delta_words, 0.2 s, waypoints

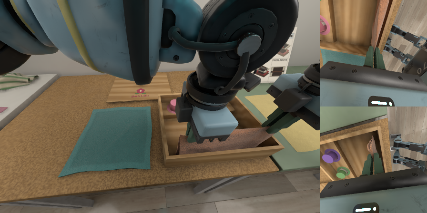R 286 232 158, 0 100 0, 9 0 -100, 5. L 76 233 133, 1 100 -1, 10 -1 -100, 4. Base. Head 0 45. Camera 373, 0 71 71, 100 0 0

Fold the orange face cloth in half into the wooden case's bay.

R down 19 away 21 tipaway 0 close 1 L left 2 down 19 away 21 tipaway 0 close 4 B500500500
